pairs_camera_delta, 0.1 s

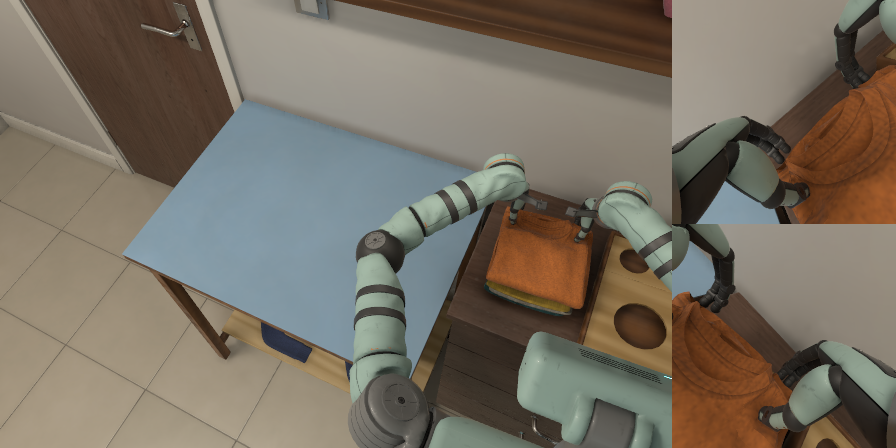R 529 13 1186, -10 66 75, 34 -68 65, 35, tips 13 15 104, 17 62 105, 3 63 106. L 407 -25 1227, 14 72 68, -47 65 -60, 38, tips 13 -14 104, 17 -67 105, 3 -62 105. Base. Camera 1125, -10 -55 -83

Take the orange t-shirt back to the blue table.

R: position x=+0 y=+3 z=-1 rotation rx=-1.6 ry=-0.2 rz=+0.3 grip=-7 thumb thumb_x=+0 thumb_y=+4 thumb_z=+0 index index_x=+0 index_y=-5 index_z=+0 middle middle_x=+0 middle_y=-1 middle_z=+0 | L: position x=+0 y=+3 z=+0 rotation rx=-1.2 ry=-0.7 rz=+0.6 grip=-6 thumb thumb_x=+0 thumb_y=-3 thumb_z=+0 index index_x=+0 index_y=+1 index_z=+0 middle middle_x=+0 middle_y=+5 middle_z=+0 | base forward=+0 left=+0 turn_left=+0.0
